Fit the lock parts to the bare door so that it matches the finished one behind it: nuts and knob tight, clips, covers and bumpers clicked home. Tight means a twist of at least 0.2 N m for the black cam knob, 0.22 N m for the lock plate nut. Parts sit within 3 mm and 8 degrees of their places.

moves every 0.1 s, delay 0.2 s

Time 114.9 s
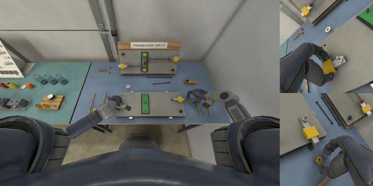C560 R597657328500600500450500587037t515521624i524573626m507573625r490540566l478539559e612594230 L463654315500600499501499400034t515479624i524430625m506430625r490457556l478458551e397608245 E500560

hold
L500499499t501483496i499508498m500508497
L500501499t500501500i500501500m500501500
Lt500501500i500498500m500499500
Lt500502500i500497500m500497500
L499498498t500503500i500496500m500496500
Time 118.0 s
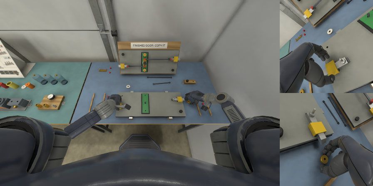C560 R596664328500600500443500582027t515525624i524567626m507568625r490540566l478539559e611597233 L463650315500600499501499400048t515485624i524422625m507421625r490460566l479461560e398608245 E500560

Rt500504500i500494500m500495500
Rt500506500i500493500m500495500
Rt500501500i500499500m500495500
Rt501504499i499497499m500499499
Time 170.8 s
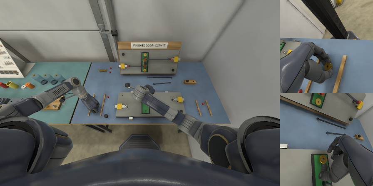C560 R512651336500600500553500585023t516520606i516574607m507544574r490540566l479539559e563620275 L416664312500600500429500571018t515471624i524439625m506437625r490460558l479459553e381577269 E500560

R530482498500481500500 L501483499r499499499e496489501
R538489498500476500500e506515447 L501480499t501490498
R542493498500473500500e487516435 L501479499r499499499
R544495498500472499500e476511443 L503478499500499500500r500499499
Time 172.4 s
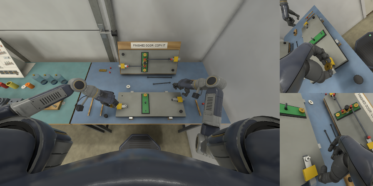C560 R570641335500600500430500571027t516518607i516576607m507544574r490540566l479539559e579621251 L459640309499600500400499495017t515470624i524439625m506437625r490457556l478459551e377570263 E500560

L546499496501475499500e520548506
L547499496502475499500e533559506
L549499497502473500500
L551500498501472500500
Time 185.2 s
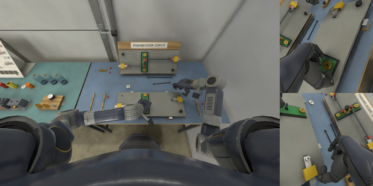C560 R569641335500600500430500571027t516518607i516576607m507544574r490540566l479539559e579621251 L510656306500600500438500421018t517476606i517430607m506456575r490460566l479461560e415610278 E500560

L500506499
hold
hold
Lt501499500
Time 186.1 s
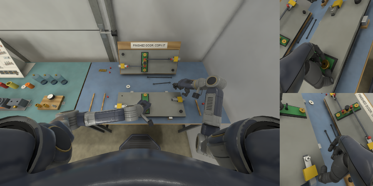C560 R569641335500600500430500571027t516518607i516576607m507544574r490540566l479539559e579621251 L510657306500600500438500421012t518472606i517433608m506457574r490460566l479461560e414611278 E500560

Lt500498500
Lt500499499i501504498m500500499r500500499
L500499499500501500500t500495497i501509496m500500497r500500497l501499498
L500499500500506500500t500492496i502512494
L500499499500513500500t501492496m500500497r500500497l501499497
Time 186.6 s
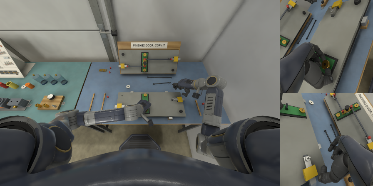C560 R569641335500600500430500571027t516518607i516576607m507544574r490540566l479539559e579621251 L510657306500600500438500422010t517471606i518435608m506457574r490460566l479461560e414610279 E500560

L499500499500524500500t501490496i502511495m500500497r500500497l501500497
L499500499500532500500m500500497e484458538
L500499498500533499500m500500497r500500497l500500498
L500499498500530499500m500500497r500500497l500500498
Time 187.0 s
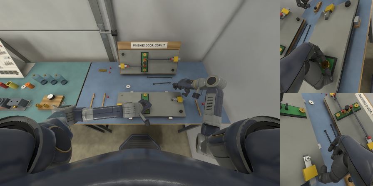C560 R569641335500600500430500571027t516518607i516576607m507544574r490540566l479539559e578621251 L510657306499600500419500442008t518470605i518437607m506456570r490460562l479460556e409599289 E500560

L499500498500527500500
L499500498499525500500m500500497r500499497l500499498
L499500498499524500500
L499499499500522500500e521461524
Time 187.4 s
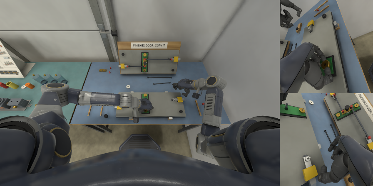C560 R569641335500600500430500571027t516518607i516576607m507544574r490540566l479539559e578622250 L510657306500600500402500482008t518469606i518436608m506456567r490460559l479460554e412578306 E500560

L499499499501521500500i502512495m500499498r499499499l500499498e511487509
L499500499500522500500e500512497
L499500499500526500500
L499500498500533500500m500499499r500499499
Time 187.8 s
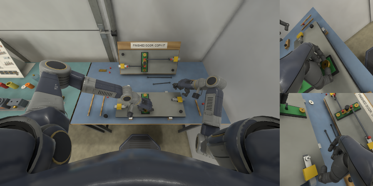C560 R569641335500600500430500571027t516518607i516576607m507544574r490540566l479539559e578622251 L510657307499600501401499516008t518469606i518436608m506456564r490459557l478459552e417570312 E500560

L500500498500541500500
L500500498499548500500e534512508
L499500498499553500500
L499500498500555500500e554498513
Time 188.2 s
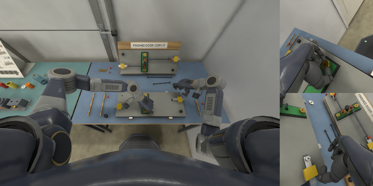C560 R569641335500600500430500571027t516518607i516576607m507544574r490540566l479539559e578621251 L511657306500600500423500564009t518469606i518436608m506455563r490458556l478459551e425578312 E500560

L499500498500556500500
L499499498500556500500e557491506
L498500498500555500500
L498500498500555500500e549490497
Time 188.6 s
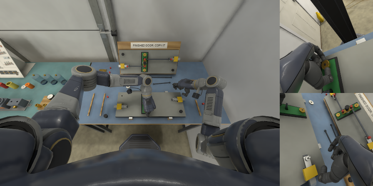C560 R569641335500600500430500571027t516518607i516576607m507544574r490540566l479539559e578622251 L511657306500600499497501600009t518469606i518437608m506455563r490458556l478459551e449576316 E500560

L498499498500548500500
L498499498501527500500
hold
L498499499500501500500
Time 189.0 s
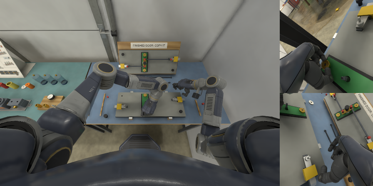C560 R569641335500600500430500571027t516518607i516576607m507544574r490540566l479539559e578622251 L511657305500600499565501576009t518470606i518437608m506455563r490458556l478459551e464573315 E500560

hold
hold
Lt500494497i502508496
L498500499500498500500t500499499i500502499
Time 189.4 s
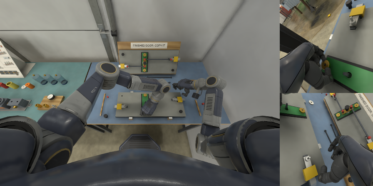C560 R569641335500600500430500571027t516518607i516576607m507544574r490540566l479539559e578622250 L511657305500600499567501574009t518470606i518437608m506455563r490458556l478459551e465573315 E500560

L499499499500493500500t500501500i500499500
L499498499500487500500t500503500i500498500e492499502
L499499499501476499500t500504501i500497500
L499499500501465499500t499505500i499494499m500500501r500500501l500500501e471505504
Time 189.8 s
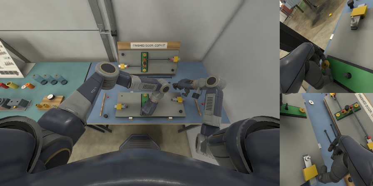C560 R569641335500600500430500571027t516518607i516576607m507544574r490540566l479539559e578622251 L511657305499600499562501579011t518471606i517435608m506455563r490458556l478459551e463573315 E500560

L499500500500454500500t499505500m500501505r500500503l500501503
L499500500500447500500t499502499i499497499m500502507r500501504l501503504e450509499
L499499500500445499500m500502508r500502507l501502505
L499499500500444499500m500500506r500500504l500501503e442506491
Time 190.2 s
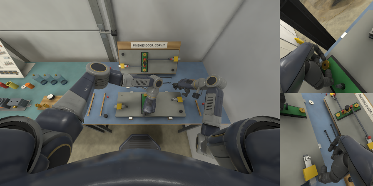C560 R569641335500600500430500571027t516518607i516576607m507544574r490540566l479539559e578621251 L511657306499600500507500600019t517477606i517430608m506455565r490458558l478459552e446576316 E500560

L499499500500444499500m500500504r500500504l500500502
L498499499500445500500m500500503r500500502l500500502e451498486
L499499499500452499500r500500502
L499500500501459499500m500500501r500500502l501500502e476484496
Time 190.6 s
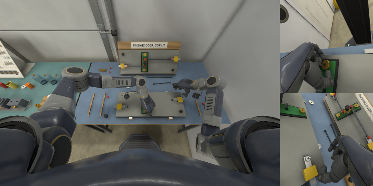C560 R569641335500600500430500571027t516518607i516576607m507544574r490540566l479539559e578621250 L511657306500600500430500571018t517476606i517429607m506456573r490459563l478461557e423577311 E500560

L499500499501465500500r500501501
L499499499500470500500r500501501l500500502e492486501
L499499498499473500500l500500501e488507492
L499500497500474500500
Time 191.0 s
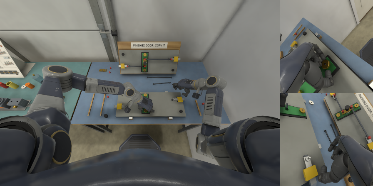C560 R569641335500600500430500571027t516518607i516576607m507544574r490540566l479539559e579621251 L510657307499600501402499519018t517476606i517429607m506457574r490459565l479461559e416570311 E500560

L499500498501473500500
L500499499501471499500
L499499500500468500500
L499500500500462501500
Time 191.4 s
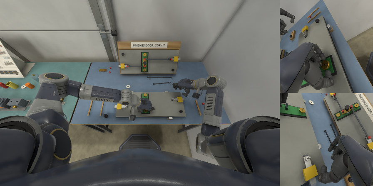C560 R569641335500600500430500571027t516518607i516576607m507544574r490540566l479539559e579621251 L510657306500600500402500479018t517476606i517429607m506457574r490460566l479461560e409587299 E500560

L500501500501456501500
L500500499501465500500
L499500499501484500500
hold
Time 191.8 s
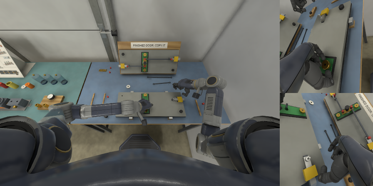C560 R569641335500600500430500571027t516518607i516576607m507544574r490540566l479539559e579621251 L510657306501600499430500428018t517476606i517429607m506457574r490460566l479461560e413610278 E500560

L499501500500500501500
L499500499
hold
Lt500495500i500505500
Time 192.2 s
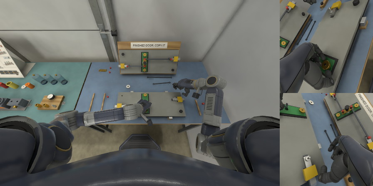C560 R569641335500600500430500571027t516518607i516576607m507544574r490540566l479539559e579621251 L510657306500600500436500423018t517476606i517429607m506457574r490460566l479461560e414611277 E500560

hold
hold
L499500499500501500500i501505500
hold
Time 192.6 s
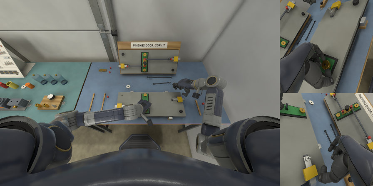C560 R569641335500600500430500571027t516518607i516576607m507544574r490540566l479539559e579621251 L510657306500600500436500423012t517472606i517433608m506457574r490460566l479461560e414611278 E500560

Lt501499500i500499500
Lt500499499i500503498
L500500499500501500500t500493497i501509496m500500497r500500498l500499498
L500500499500504500500t501488495i503515493r500500497l501500497
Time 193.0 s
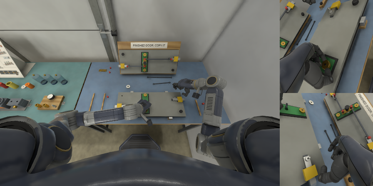C560 R569641335500600500430500571027t516518607i516576607m507544574r490540566l479539559e579621251 L510657306500600500435500424010t517471606i518434608m506457574r490460566l479461560e414610278 E500560

L499499499501509500500t501487495m500500497
L499499499501519500500t502486494i503515493m500500497r500500497l501499497
L500500498500530500500m500500497r500500497l501499498
L500500498499534500500m500500497l500500498e489452544
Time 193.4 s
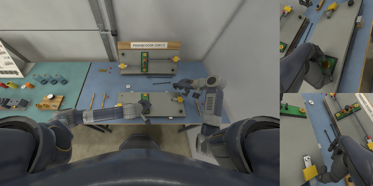C560 R569641335500600500430500571027t516518607i516576607m507544574r490540566l479539559e578621251 L510657306500600501424500435008t517469605i519437607m506457571r490460563l479461556e411606282 E500560

L500500498499532500500m500500497r500500497l500500498
L500500498500529499500
L499500498500526499500m500500497r500499497l500499498
L499500498500525500500e518450535
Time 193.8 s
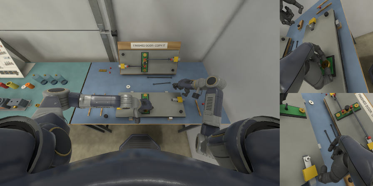C560 R569641335500600500430500571027t516518607i516576607m507544574r490540566l479539559e578622250 L510658306500600500402500478007t518469605i519437607m506457567r490460559l479460554e409585300 E500560

L499500498500525500500m500500497l500499498e518465524
L499500499500525500500m500499498r499499498e512486511
L499500499500527500500
L499500498500530500500
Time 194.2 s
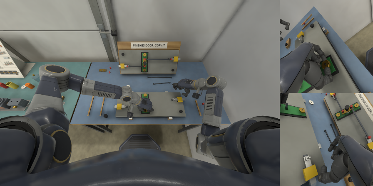C560 R569641335500600500430500571027t516518607i516576607m507544574r490540566l479539559e578622250 L510657307500600500401500515007t518469606i519437607m506456564r490459557l478459552e416571311 E500560

L499500498499538500500m500499499r500498499l500499499
L499500498499547500500e530514507
L499500497500553500500
L499500497500556500500e552499513
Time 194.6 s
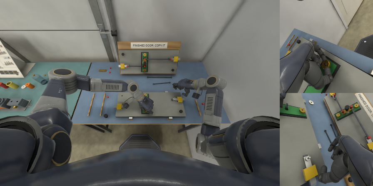C560 R569641335500600500430500571027t516518607i516576607m507544574r490540566l479539559e578621251 L511657306500600500425500566008t518469606i519436607m506455563r490457556l478458551e424577312 E500560

L499500497500557500500
L498500497500557500500e559492507
L498500497500557500500
L497500497500557500500e553490499
